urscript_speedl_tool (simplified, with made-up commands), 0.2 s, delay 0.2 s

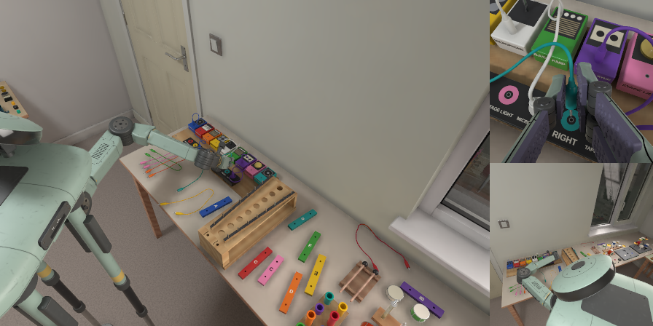R -84 1021 1059, 34 67 66, 89 0 -45, 11. Base. Camera 1108, -1 70 72, 100 1 0

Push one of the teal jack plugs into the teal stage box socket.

speedl(in_tool([-0.030, -0.001, 0.017, 0.00, 0.00, 0.00]), a=5)
rq_move(241)
set_base([0.000, 0.000, 0.00])
